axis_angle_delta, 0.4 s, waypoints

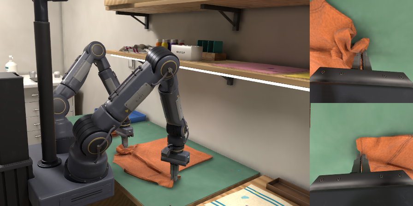R 408 -242 27, 0 0 -100, -46 89 0, 2. L 400 150 15, 0 -10 -100, 1 100 -10, 4. Base. Camera -308 -1040 615, 58 78 -24, 80 -59 4

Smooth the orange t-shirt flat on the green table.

right position: 0.0 0.1 -0.1; rotation: 0.08 -0.04 -1.00 0.7; gripper: 0.0
left position: 0.0 0.2 0.3; rotation: 0.84 0.50 0.21 0.6; gripper: 0.6
base: 0.0 0.0 0.0
